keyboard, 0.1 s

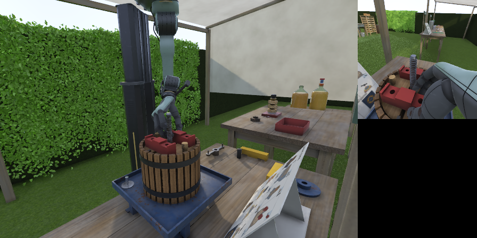R -27 231 657, 37 85 -39, -70 -2 -71, 36, tips 19 28 149, 31 83 150, 8 83 150, -13 52 67. Base. Camera 519, -1 26 97, 100 3 0

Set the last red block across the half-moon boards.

> z7 ring 0 -1 3
